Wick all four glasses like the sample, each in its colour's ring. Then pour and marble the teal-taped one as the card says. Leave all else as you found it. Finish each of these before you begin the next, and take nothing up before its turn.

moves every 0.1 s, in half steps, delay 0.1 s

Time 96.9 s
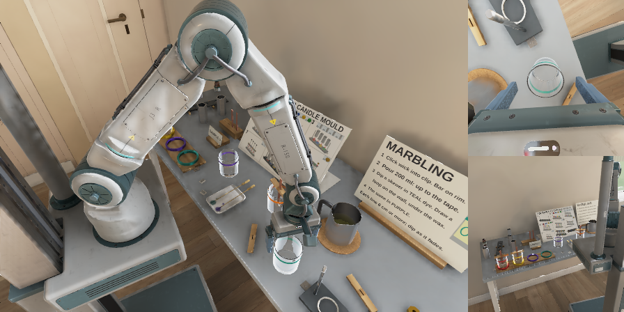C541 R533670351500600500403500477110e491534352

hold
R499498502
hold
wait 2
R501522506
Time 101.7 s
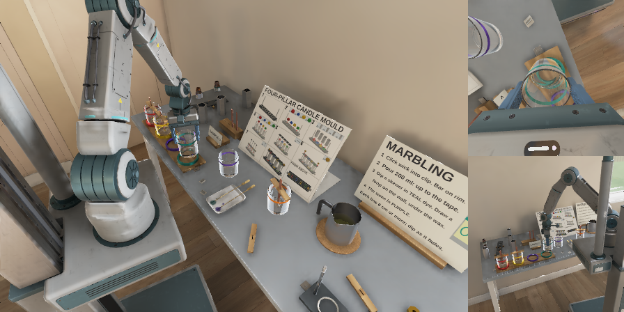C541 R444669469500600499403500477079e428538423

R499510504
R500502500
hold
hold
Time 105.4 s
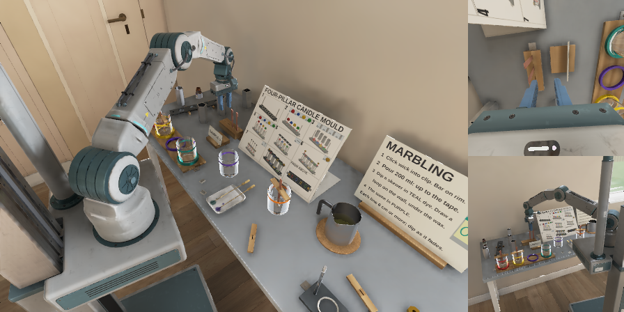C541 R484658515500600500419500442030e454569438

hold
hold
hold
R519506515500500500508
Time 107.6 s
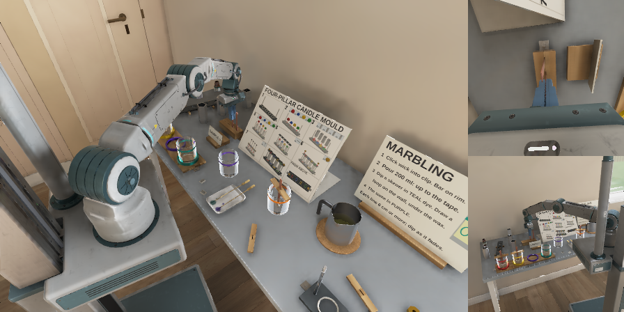C541 R491676521500600500419500441001e459592443

R498446499500502500500
R498418499500510500500
R501398498500518500500
R502384497500526500500
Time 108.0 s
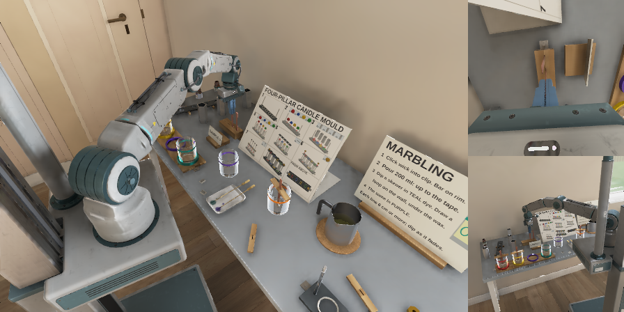C541 R491663521500600500416500445001e459582441

R502378494500530500500
R500390490500530500500
R499412484500528500500
R500452474499522502500e485450483
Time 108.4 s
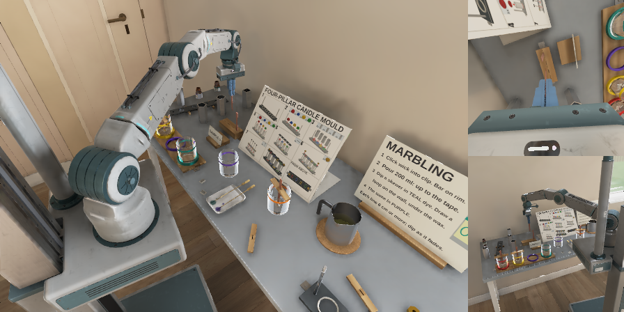C541 R491640519501600500407501463001e457571438

R500490464499518502500
R494524445500524500500
R486546426500532500500
R477556406500540500500
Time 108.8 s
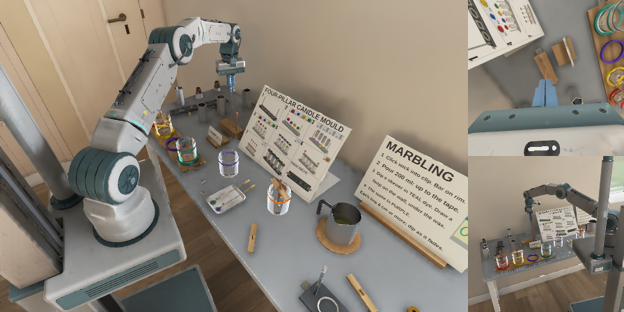C541 R490639510500600500402500480001e453557433

R470558395500544500500
R462558389500548500500
R459556387500548500500
R456554387500548500500
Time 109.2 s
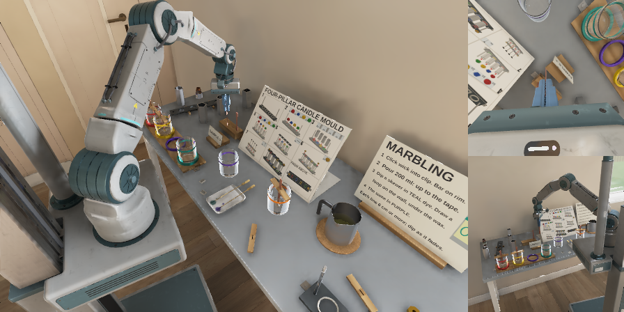C541 R484652489500600500401500513001e446543425

R456552387499546502500
R451548386499544502500
R450546388499542502500e473472479
R447544388500540500500
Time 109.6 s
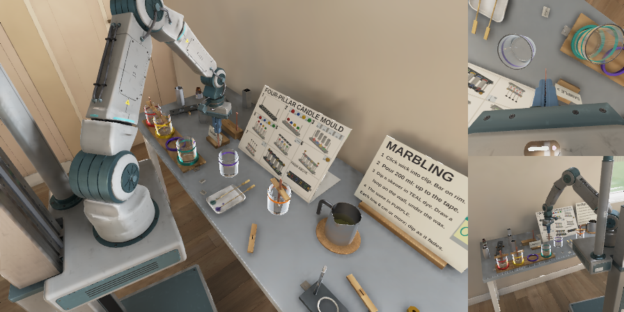C541 R474662465500600501410500545001e441536419

R449540392498536499500
R454532406497528500500
R462526425499520502500
R475518450499512502500
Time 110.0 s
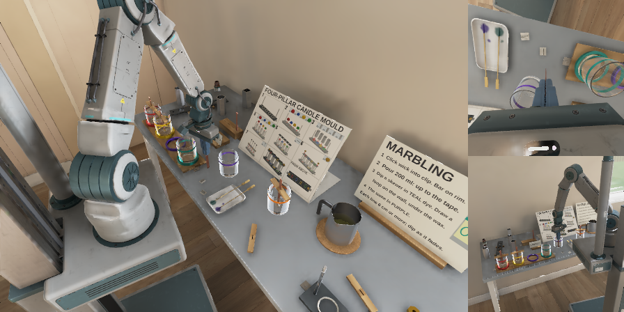C541 R465670444500600500424500565001e440532416

R488510470500506500500
R493504487
hold
R500500500499500502500
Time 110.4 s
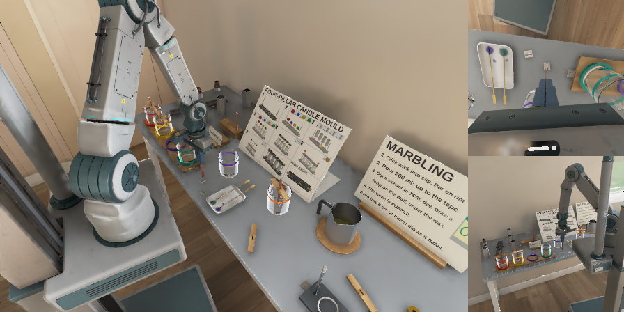C541 R462672439500600500427500568001e440532415

hold
hold
R492504497500502500500
R488510493
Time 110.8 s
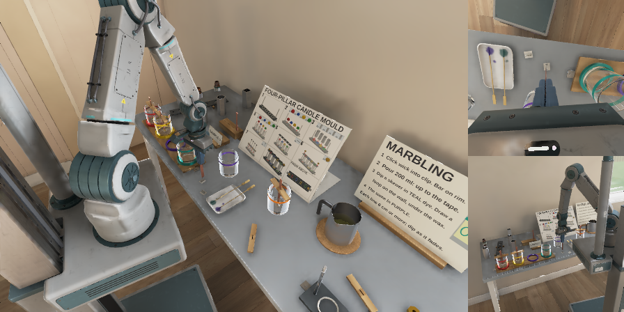C541 R462672439500600500427500568001e440532415

R489514494500502500500
R497514500
R503512502
R503510502
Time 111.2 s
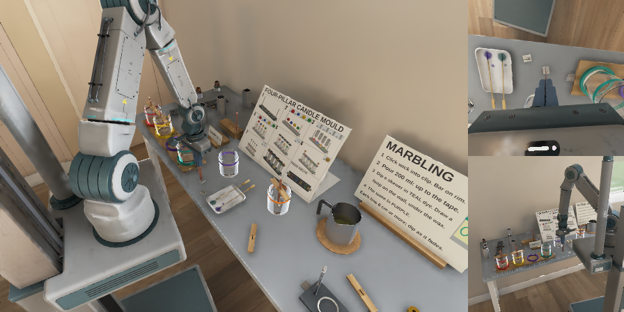C541 R460675438500600500428500569001e442534417

R503510502
R502510504
hold
hold
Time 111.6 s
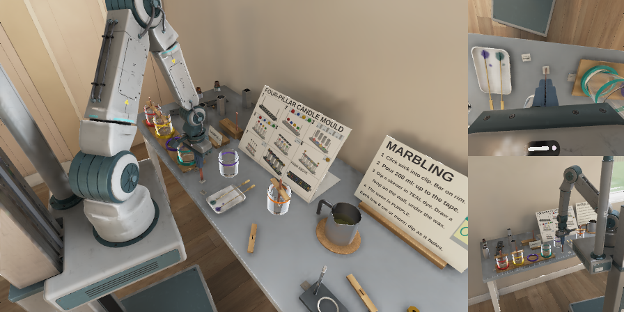C541 R461677439500600500428500569001e443535418

hold
hold
R501508498
R501514498
R501520498
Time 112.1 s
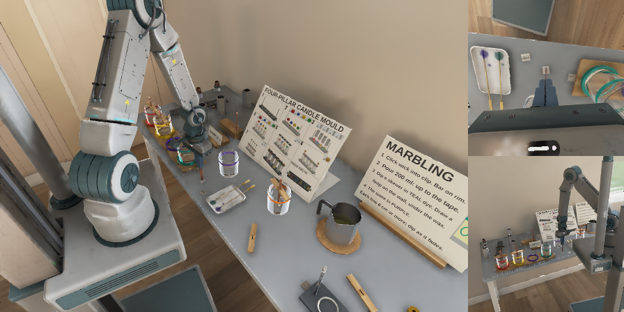C541 R461678439500600500428500569001e444535418

R500524500
R500526500
hold
hold
R498506499
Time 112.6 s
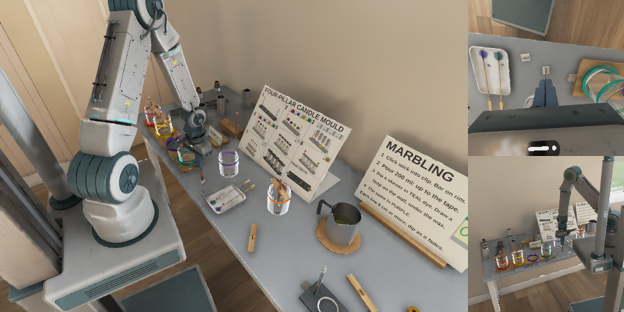C541 R461678439500600500428500569001e444536418

R498484499498498499500
R499458502500488500500
R496432505500472500500
R492418514500452500500
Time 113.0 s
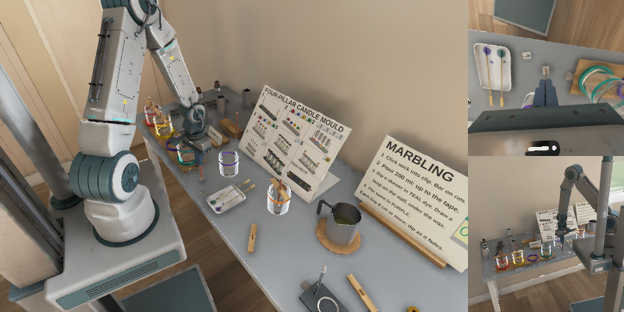C541 R461670439500600500421500562001e439530413

R485412526500436500500
R478418538500428500500
R472430549500426500500
R466446560498426499500e481488482
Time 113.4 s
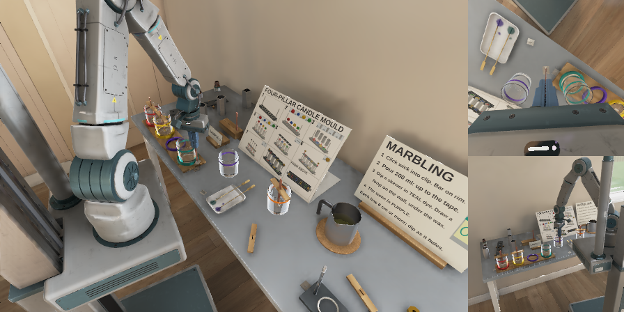C541 R456653447500600500401500517001e434522402

R464458566498426499500e484498498
R458466571500426500500e490506510
R457474575500428500500
R459486572500440500500
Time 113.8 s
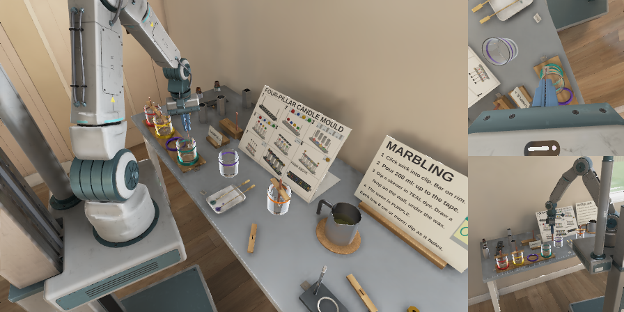C541 R448645461501600500407501464001e431522403

R465500561500454500500
R479512537499472502500
R491516515500484503500
R499510504502494501500
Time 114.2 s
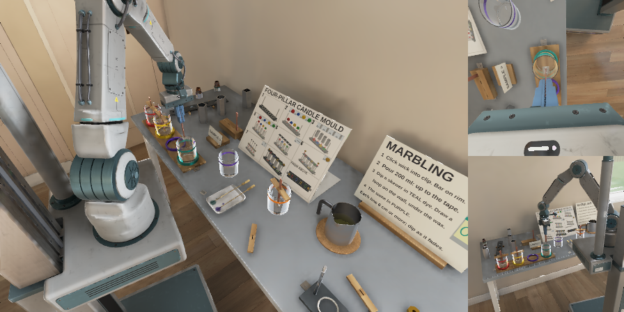C541 R442647470500600500418500442001e432526409

R500504500
hold
hold
hold
hold
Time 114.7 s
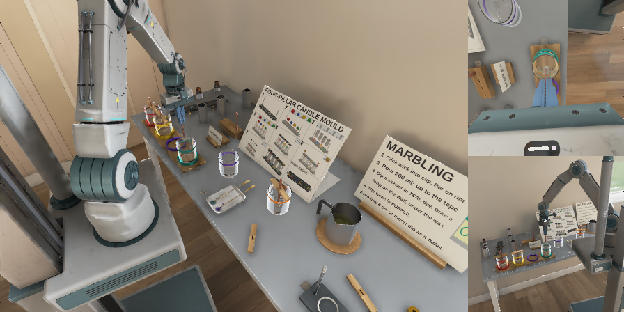C541 R442647470500600500419500442001e432526409

R500522500
R500546503
R500572503
R500582503
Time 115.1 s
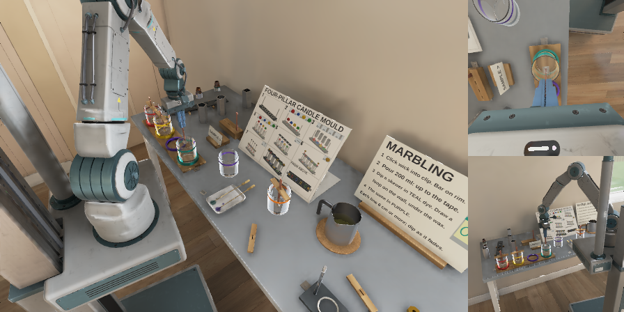C541 R442656471500600500419500442001e433530414

R501576498
R501560498
R501540498
R500526500
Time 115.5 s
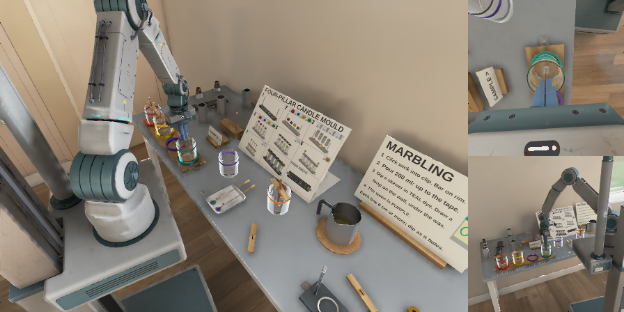C541 R443669470500600500419500442001e434537422

R500516500
R500512500
R500506500
hold
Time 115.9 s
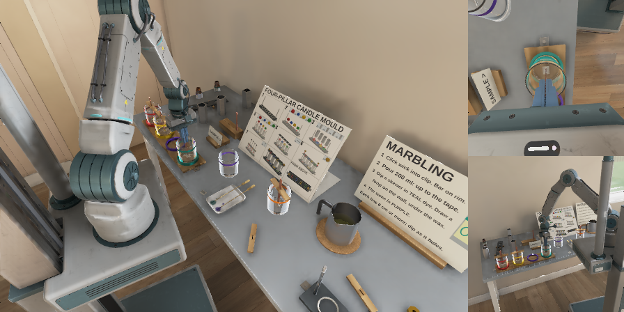C541 R443671471500600500419500442001e435539423

hold
R498506499500500500515
hold
hold
R500500500
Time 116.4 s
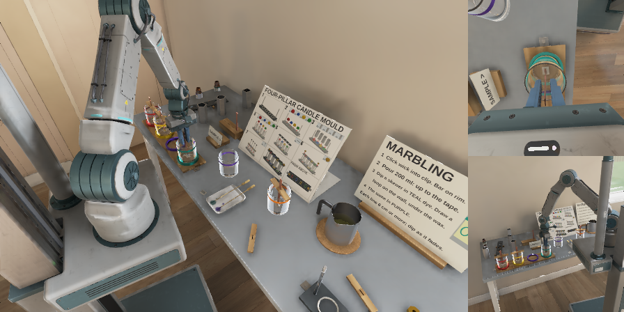C541 R442672470500600500419500442016e434539424

R501484498
R500456500
R500428500e485458461
R501410498e484452449
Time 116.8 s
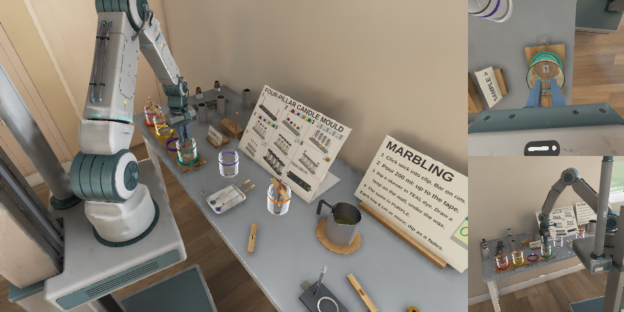C541 R443664470500600500419500442016e433534419

R511410489
R530424470
R552446446500502500500
R573468422500504500500
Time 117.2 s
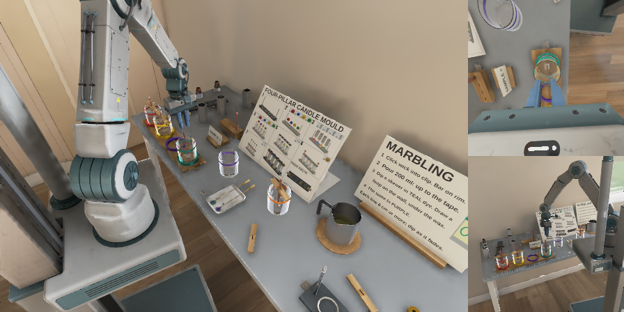C541 R448648465500600500418500442016e434525407

R585486409500504500525
R590500403497504500500
R592508404498504499500
R590512403500504500500
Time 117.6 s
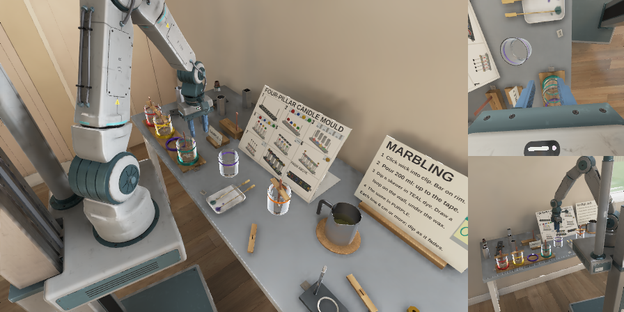C541 R465647448500600500417500444041e440521398

R590514403500504500500
R590514403500506500500e538498474
R591514406498506499500
R591512406498504499500
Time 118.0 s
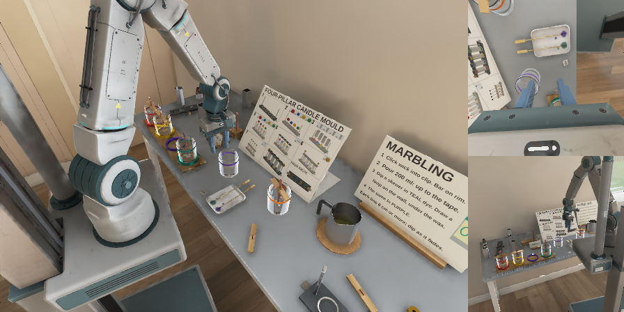C541 R486650426500600501415500448041e451519390

R590512403499504502500
R590514403500506500500
R589514405498506499500
R589514405498506499500
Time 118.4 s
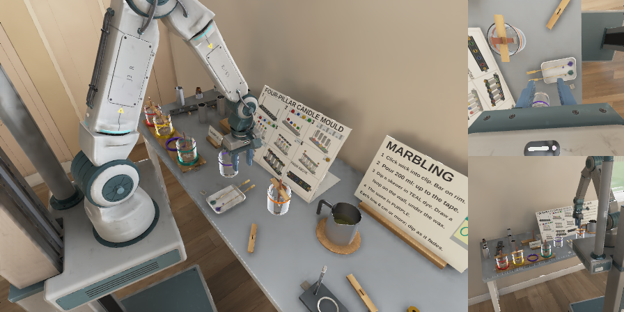C541 R506653406500600500413500451041e463521383

R591512406
R592512404500506500500
R589512405500506500500e557524466
R589514405500506500500e557528466
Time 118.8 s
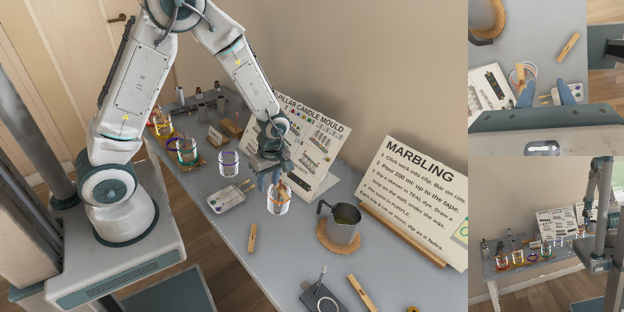C541 R525655386500600500411500454041e476525375

R589514405498504499500
R590514403498506499500
R592512404
R591512406500504500500
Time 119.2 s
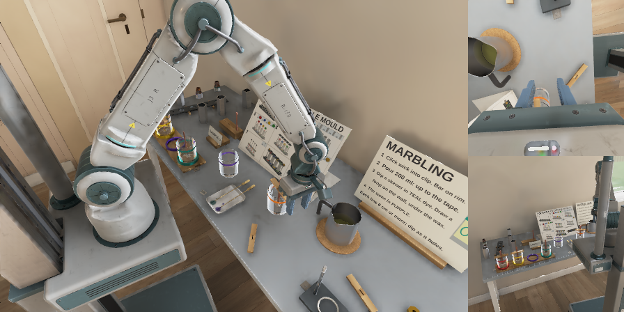C541 R544658366500600500409500458041e488532366

R589514405500506500500
R589514405e554552456
R589518405500504497500e553558458
R588524409500504497500
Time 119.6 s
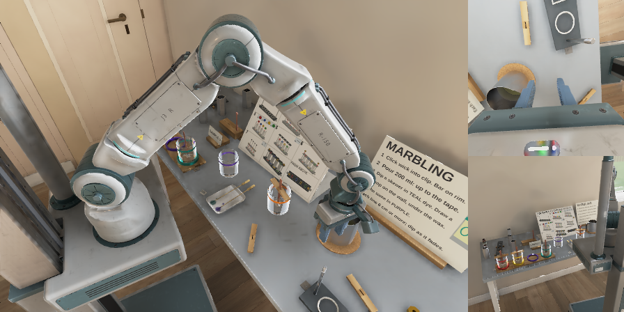C541 R564661347500600500408500460041e500543356

R583542413500504500500
R577562418500504500500
R560576435498504499500
R538580461
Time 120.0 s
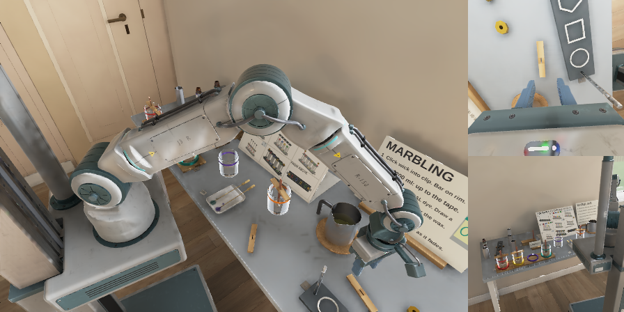C541 R580673330499600500407499463041e511562346

R519568482500502497500
R508546496
R503524500
hold
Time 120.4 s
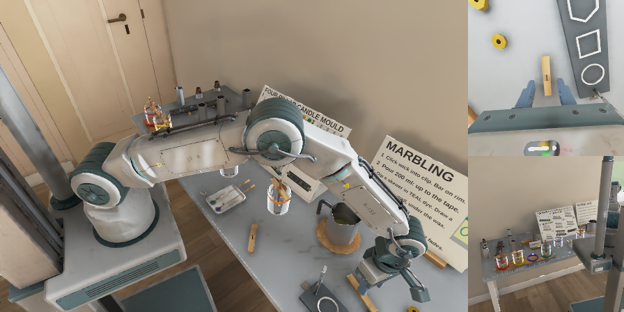C541 R582683327500600500407500464041e515571344

hold
hold
R496520505500502500500
R494542511
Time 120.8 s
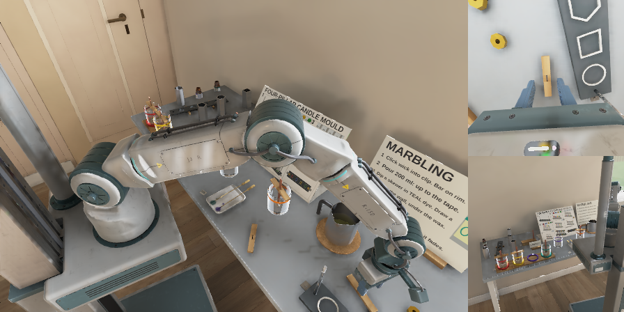C541 R582685328501600500407501464041e515572344

R494554511
R498548506500502500500
R499536502
R499524502
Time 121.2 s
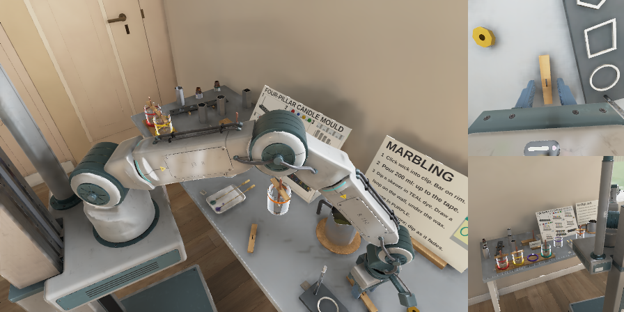C541 R581695329500600500406500466041e517578344

R500510500
hold
R500500500
hold
R500500500500500500470
hold
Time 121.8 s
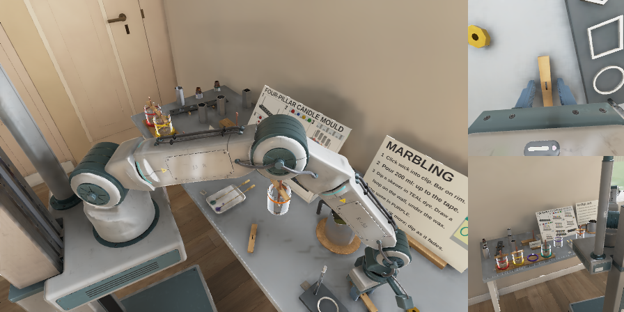C541 R581696329500600500406500466041e517579344

hold
hold
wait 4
R500496500
R500474500500500500504e495482509
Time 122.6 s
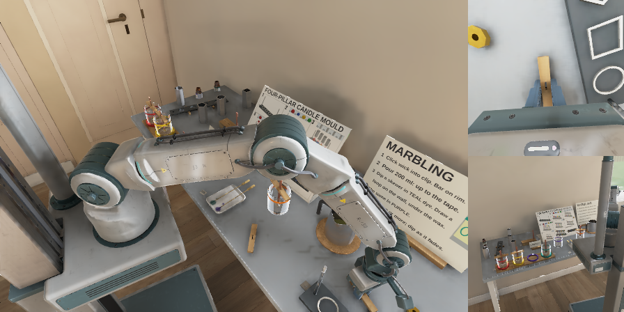C541 R581696329500600500406500466018e517579344

R500444500
R500410503500498500500
R495390506
R489380517500496500500
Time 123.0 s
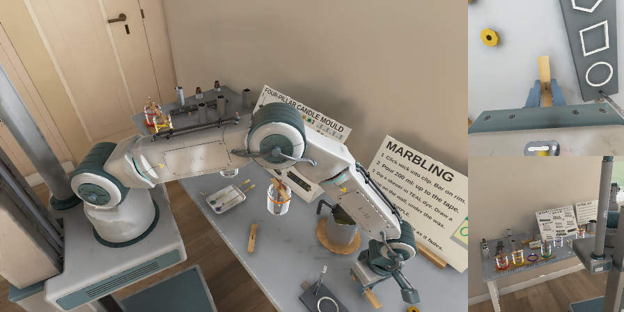C541 R581686329501600500406501465018e515571345

R480382532499496502500
R466396557500496503500
R454416578502496501500e451418550
R444446596500496500500
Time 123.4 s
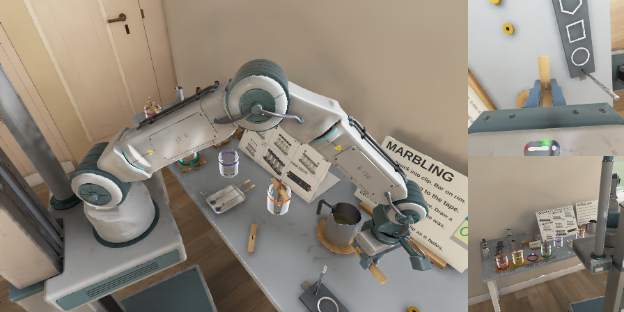C541 R576660338500600500407500462018e504549353

R438472606500496500500
R431490609499496502500
R428494606500496503500
R425496604502494501500
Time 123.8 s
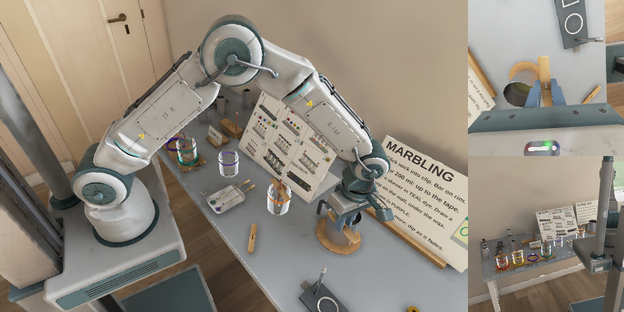C541 R562654360500600500408500460018e494538364

R422496601500494500500
R418496599500494500500
R416496599e448470548
R412496597500496500500e446472547
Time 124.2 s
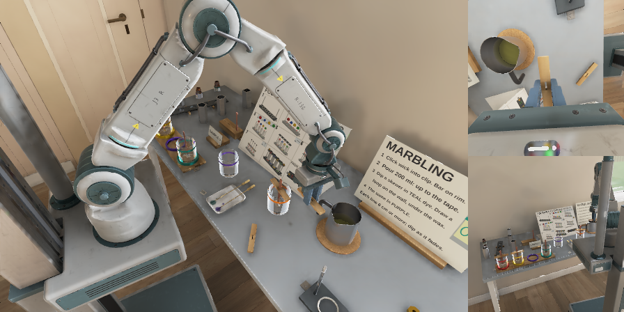C541 R545653381500600500410500456018e483530374

R410496593500494500500e446474544
R409496591502494501500
R409496591502494501500
R409496591
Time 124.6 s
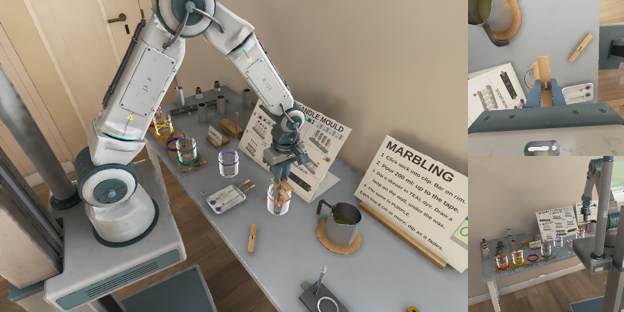C541 R526652400500600500412500453018e472525382

R409496591500494500500
R409496591500494500500
R409496591500494500500
R406496589
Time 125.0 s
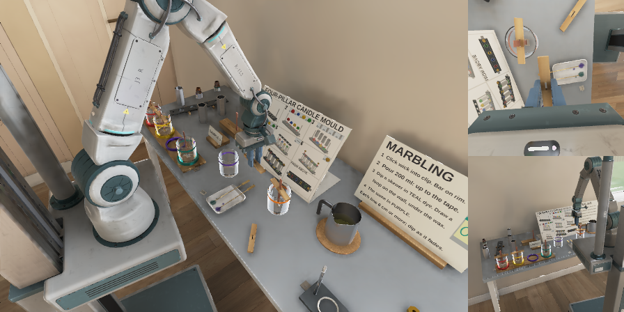C541 R506652419501600500414501449018e461523389

R404496588502496501500e448498538
R404496585502494501500
R401496582500494500500
R400496580500496500500
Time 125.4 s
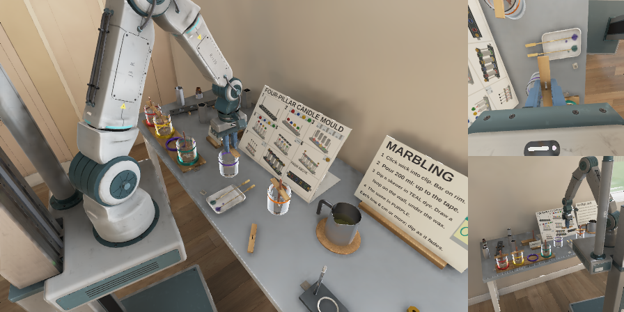C541 R486651437500600500416500446018e450522397

R397496577500496500500
R394498575502496501500
R392498571502496501500
R393496569500496500500
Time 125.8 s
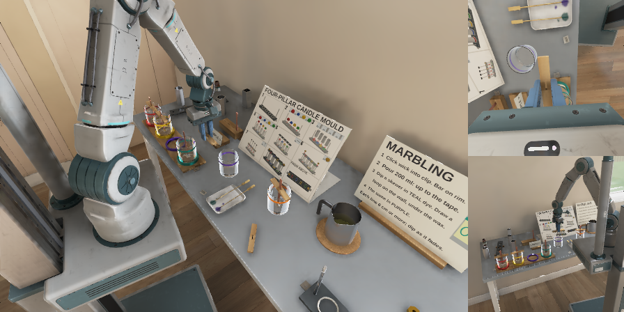C541 R463650452500600500417500444018e440523403

R396496566500496500500
R407498557
R428498543
R452498529502498501500e473508515
